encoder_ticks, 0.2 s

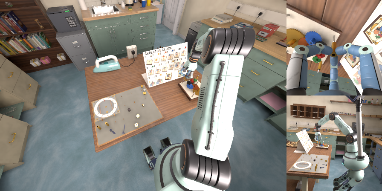R joints 40 37 77 7 58 -34, 434 -379 120, -1 0 -100, 99 -16 -1, 9, tips 0 -13 132, 10 6 132, -11 6 131. Torso joints 222. Base. Head -24 55. Camera 41 180 679, 52 -23 -82, -41 -91 0
2504,2474,2925,2128,2712,1656,9,0,-13,132,10,6,132,-11,6,131,222,0,0,2048,1774,2674

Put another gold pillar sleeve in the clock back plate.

2503,2476,2928,2129,2706,1656,0,0,-9,129,4,2,128,-6,2,128,222,0,0,2048,1776,2673
